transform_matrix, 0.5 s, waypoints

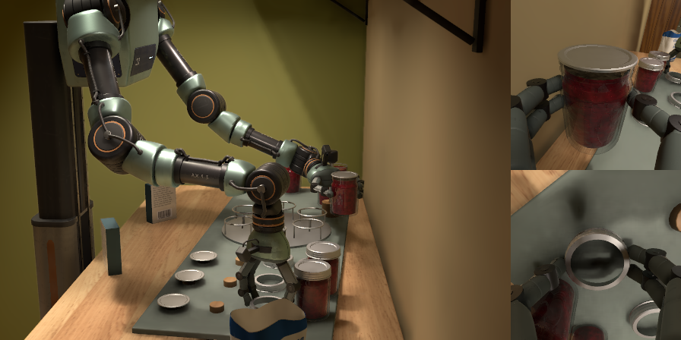R 471 -503 43, 0 0 -100, -83 56 0, 63, tips 0 -40 145, 12 41 147, -12 40 147. L 632 -95 154, 41 -91 -12, -91 -41 0, 61, tips 0 39 145, 12 -39 146, -12 -40 146. Base. Camera 541 -1708 587, -8 97 -23, 100 8 -1
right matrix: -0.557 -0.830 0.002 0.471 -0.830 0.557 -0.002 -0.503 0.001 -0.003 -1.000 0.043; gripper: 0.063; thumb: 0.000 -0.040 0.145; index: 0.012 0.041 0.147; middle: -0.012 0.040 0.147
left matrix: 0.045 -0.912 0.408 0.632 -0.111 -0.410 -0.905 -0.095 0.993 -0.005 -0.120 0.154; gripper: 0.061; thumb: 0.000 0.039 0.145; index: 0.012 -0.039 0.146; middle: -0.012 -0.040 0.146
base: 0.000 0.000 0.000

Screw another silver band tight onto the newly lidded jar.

right matrix: -0.581 -0.813 0.040 0.483 -0.814 0.581 -0.003 -0.401 -0.021 -0.035 -0.999 0.136; gripper: 0.048; thumb: 0.000 -0.011 0.138; index: 0.012 0.017 0.143; middle: -0.012 0.017 0.143
left matrix: 0.045 -0.912 0.408 0.631 -0.110 -0.410 -0.905 -0.095 0.993 -0.005 -0.119 0.154; gripper: 0.046; thumb: 0.000 0.003 0.134; index: 0.012 -0.009 0.139; middle: -0.012 -0.009 0.139
